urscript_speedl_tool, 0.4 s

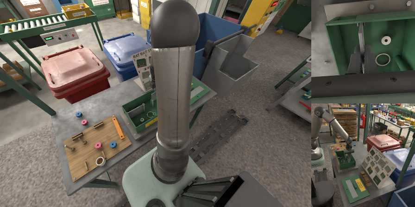R 9 579 514, 0 100 0, 58 0 -81, 4. Base. Camera 722, 0 80 59, 100 0 0

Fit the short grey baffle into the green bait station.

speedl(in_tool([-0.001, 0.000, 0.115, 0.00, 0.00, 0.00]), a=5)
rq_move(255)
set_base([0.000, 0.000, 0.000])
